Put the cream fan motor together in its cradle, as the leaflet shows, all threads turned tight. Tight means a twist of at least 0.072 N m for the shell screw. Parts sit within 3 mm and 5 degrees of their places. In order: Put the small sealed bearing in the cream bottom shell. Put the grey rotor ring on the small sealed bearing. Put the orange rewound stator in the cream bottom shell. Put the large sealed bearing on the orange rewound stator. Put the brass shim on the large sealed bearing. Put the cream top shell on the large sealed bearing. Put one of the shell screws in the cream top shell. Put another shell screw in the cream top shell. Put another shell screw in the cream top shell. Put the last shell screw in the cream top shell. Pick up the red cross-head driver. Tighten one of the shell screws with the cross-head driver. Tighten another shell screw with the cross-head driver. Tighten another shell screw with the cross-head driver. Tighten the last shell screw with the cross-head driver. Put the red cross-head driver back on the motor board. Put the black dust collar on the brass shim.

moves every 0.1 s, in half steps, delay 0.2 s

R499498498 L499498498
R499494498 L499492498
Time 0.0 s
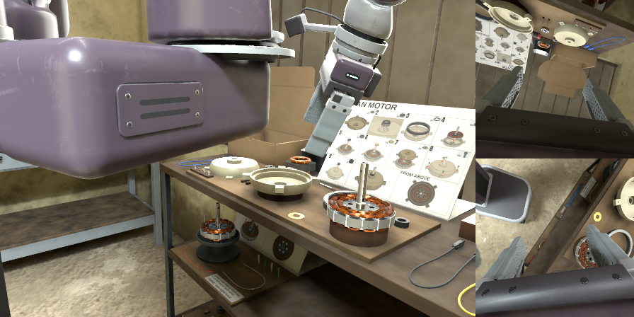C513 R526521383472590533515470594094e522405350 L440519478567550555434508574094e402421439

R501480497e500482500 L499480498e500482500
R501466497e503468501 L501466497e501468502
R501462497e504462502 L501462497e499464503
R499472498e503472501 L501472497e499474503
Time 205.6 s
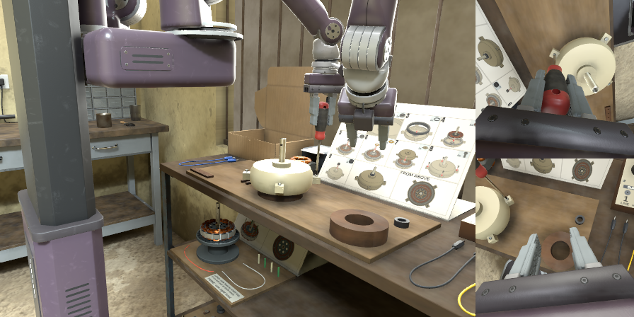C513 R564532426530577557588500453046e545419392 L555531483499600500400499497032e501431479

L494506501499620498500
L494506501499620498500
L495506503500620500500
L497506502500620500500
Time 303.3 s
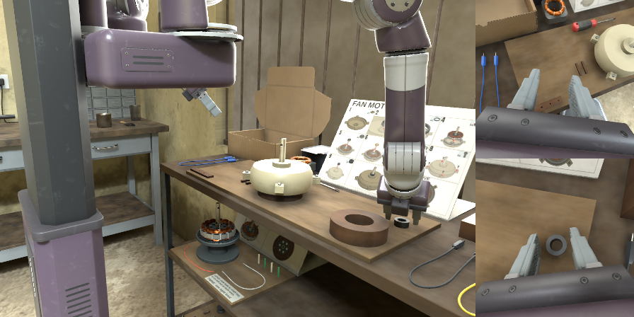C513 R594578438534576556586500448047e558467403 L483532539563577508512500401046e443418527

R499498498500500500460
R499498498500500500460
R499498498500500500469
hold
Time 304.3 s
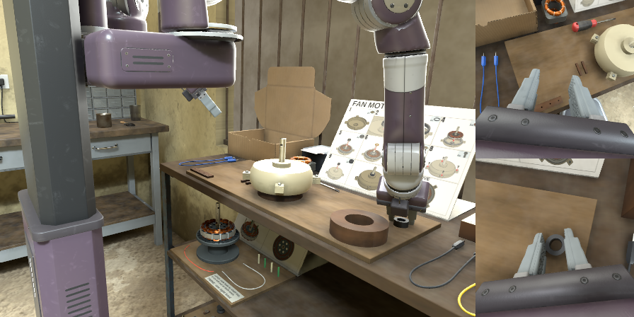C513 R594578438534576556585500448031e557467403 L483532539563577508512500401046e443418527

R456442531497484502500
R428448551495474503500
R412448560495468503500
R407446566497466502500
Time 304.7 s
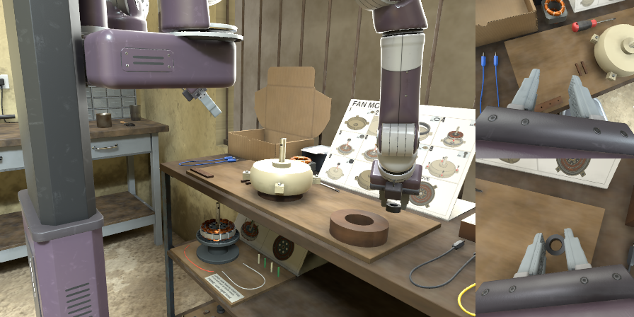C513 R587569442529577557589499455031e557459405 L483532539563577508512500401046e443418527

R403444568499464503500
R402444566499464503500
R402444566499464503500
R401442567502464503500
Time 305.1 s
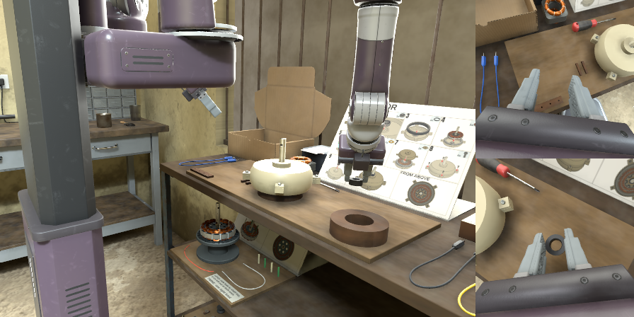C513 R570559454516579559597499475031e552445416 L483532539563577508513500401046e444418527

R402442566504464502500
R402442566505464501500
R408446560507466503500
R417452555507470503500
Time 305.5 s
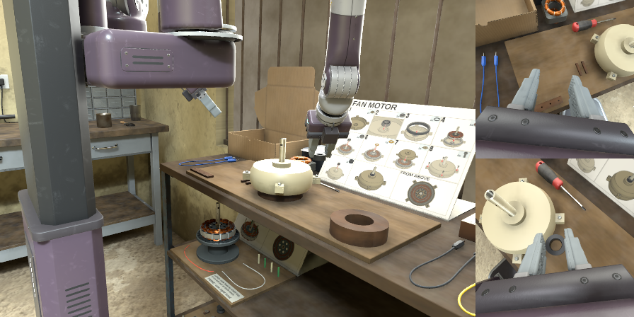C513 R550547468501579561600500500031e544433428 L483532539563577508512500401046e444418527

R436462541505478501500
R456472527505484501500
R475484513
hold
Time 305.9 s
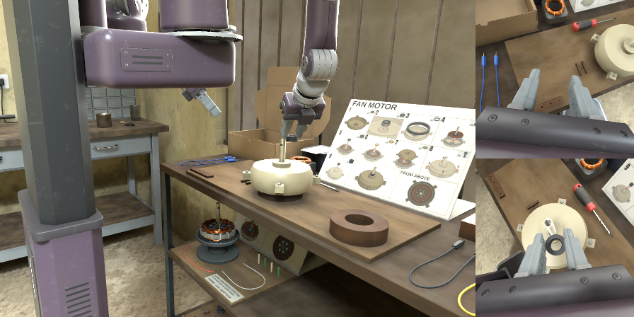C513 R532537480487577563598500521031e534425437 L483532539563577508512500401046e444418527

hold
hold
hold
hold
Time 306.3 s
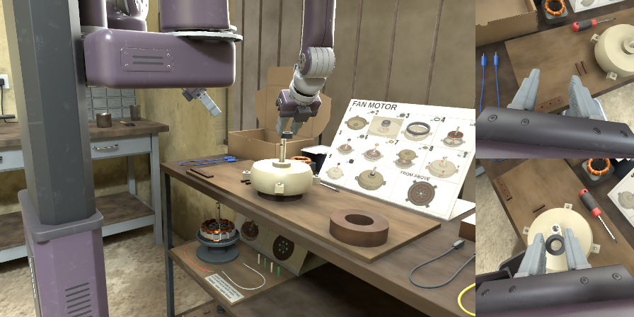C513 R530536481484576563597500524031e533424438 L483532539563577508512500401046e444418527

hold
R500500496
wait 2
R499498498
R498498501
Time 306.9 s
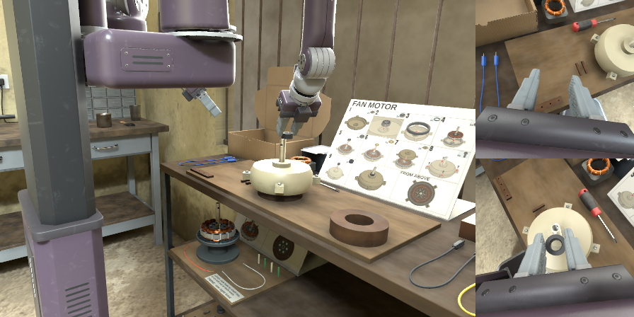C513 R531536481484576563597500524031e533424438 L483532539563577508512500401046e444418527

R496498516
R492500533502500499500
R491502536
R493502527
R497504514
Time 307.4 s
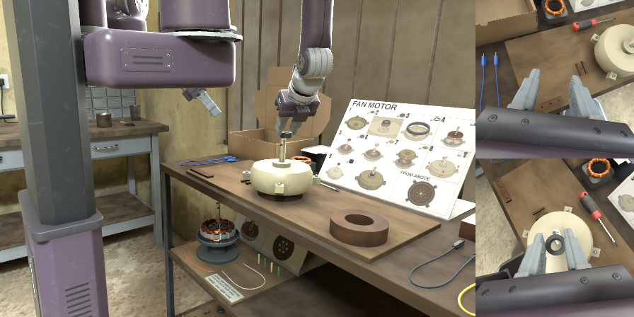C513 R530536485485576564597500524031e531424440 L483532539563577508513500401046e444418527

R498506501
R499508498
R499508498
R498506497
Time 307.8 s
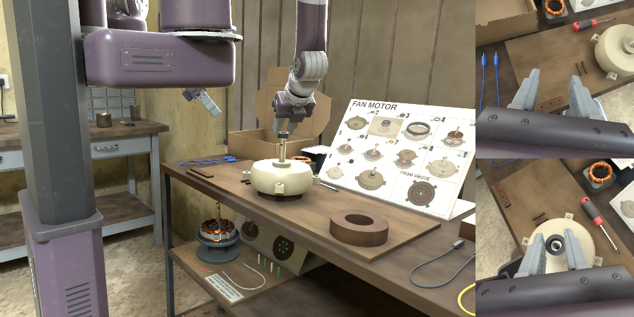C513 R529537489485576564597500524031e530426443 L483532539563577508512500401046e444418527

hold
R501498497
hold
R499502498
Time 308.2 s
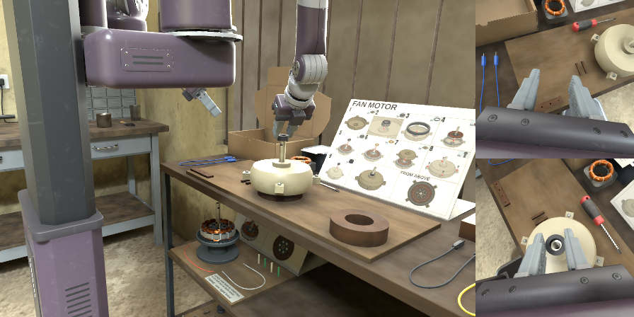C513 R529539489485576564597500524031e530427443 L483532539563577508512500401046e444418527

R499520498
R498538497
R500548496
R500548496
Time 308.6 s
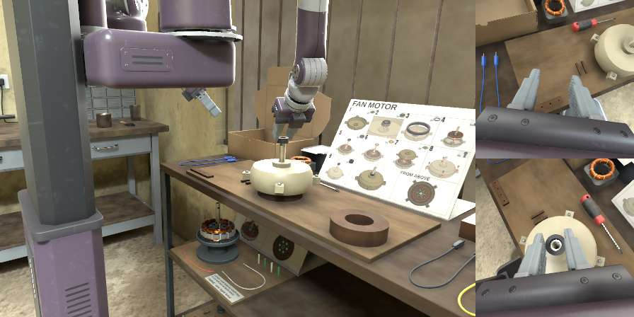C513 R529542489485576564597500524031e531429444 L483532539564577508512500401046e443418527

R498538497
R498524497
R499514498
R499510498
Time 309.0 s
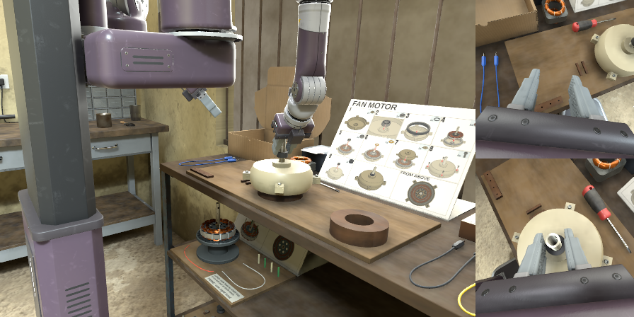C513 R529551489484575564597500524031e533438446 L483532539563577508512500401046e443418527

R499510498
R500508496
R500504496
R499500498
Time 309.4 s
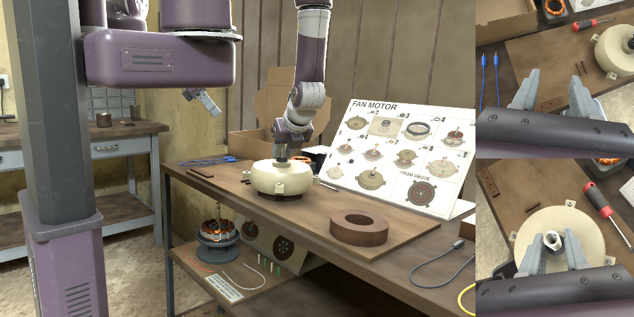C513 R529554489485575564597500524031e533441446 L483532539563577508512500401046e443418527

hold
hold
R499500498500500500515
hold
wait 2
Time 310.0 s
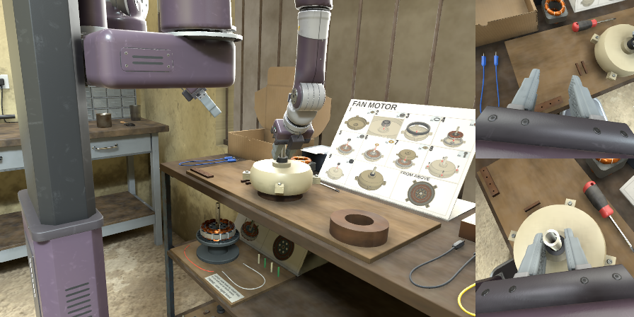C513 R529554489485576564597500524037e533442446 L483532539563577508512500401046e444418527

hold
hold
R505478481
R508458463
R510448452
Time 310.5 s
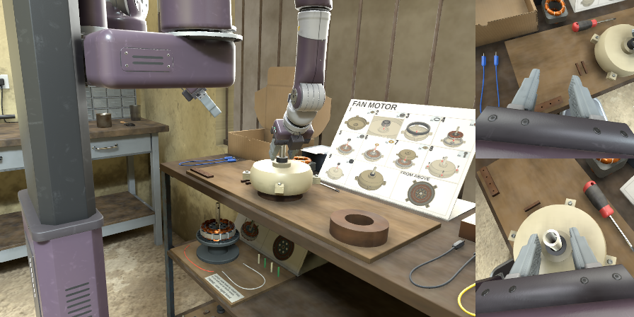C513 R529554489485576564597500524046e533442446 L483532539563577508512500401046e443418527

R514448447500502500500
R526458435497512499500
R539470422494524501500
R551478406494534501500
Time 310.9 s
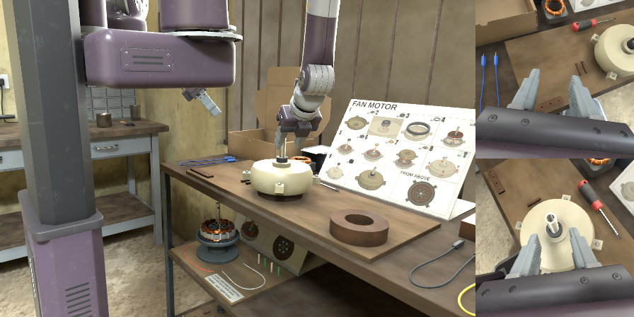C513 R532543478486576564598499522046e535432438 L483532539564577508512500401046e443418527

R558480395493538500500
R558480392495540499500
R560478391497542499500
R558478392499542498500
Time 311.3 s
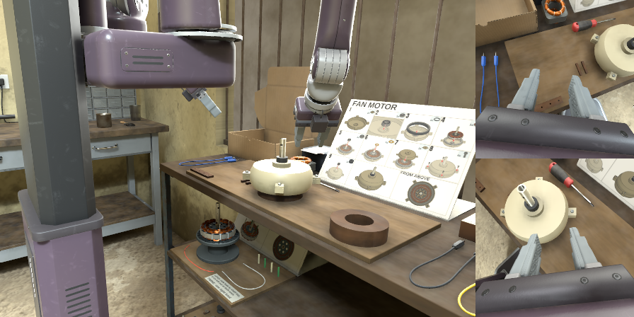C513 R543539459502578562600500497046e540425423 L483532539564577508512500401046e443418527

R559478394500542500500
R555480401502538499500
R549482412503534498500
R536486432502526499500
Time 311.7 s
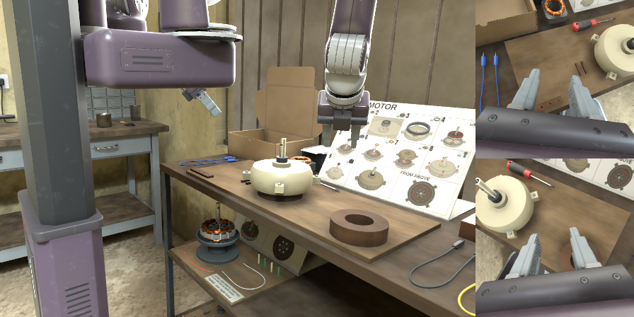C513 R556534437520578559595500467046e542421404 L483532539564577508512500401046e443418527

R523488453502518499500
R511492475
R504496491499504498500
hold
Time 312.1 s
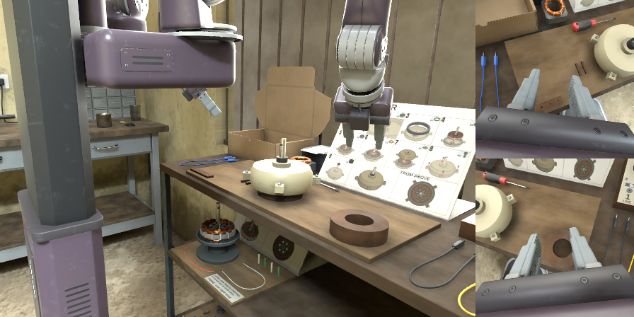C513 R563531424531576557588500453046e541419392 L483532539563577508512500401046e444418527

hold
hold
hold
hold
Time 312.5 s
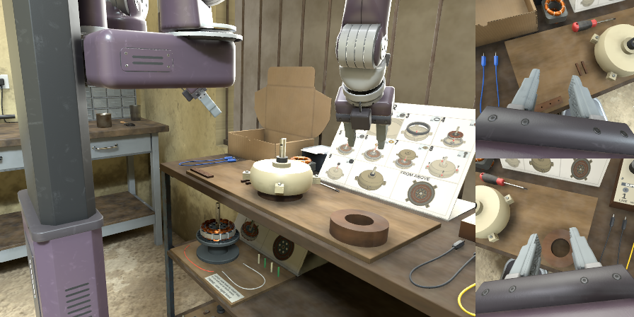C513 R563531424531577556588499452046e541418391 L483532539563577508512500401046e444418527

hold
hold
hold
hold
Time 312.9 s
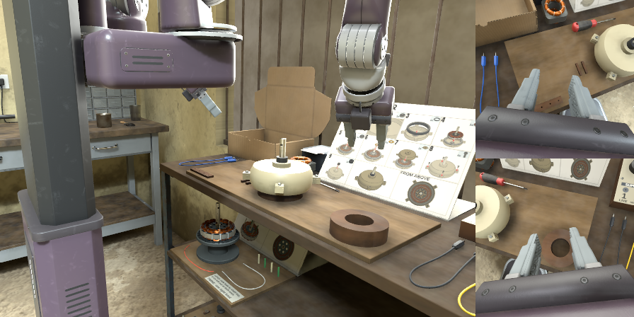C513 R563531424531577556588499452046e541418391 L483532539563577508512500401046e444418527

hold
hold
hold
hold
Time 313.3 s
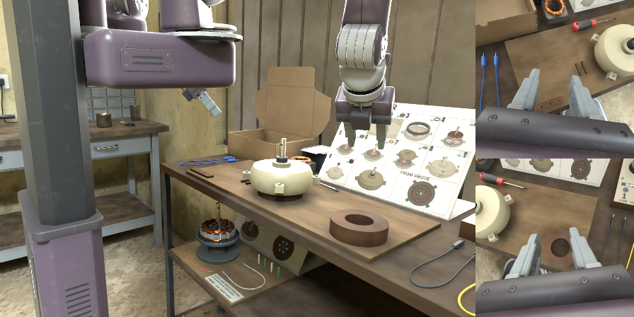C513 R563531424531577556588499452046e541418391 L483532539563577508512500401046e444418527

done
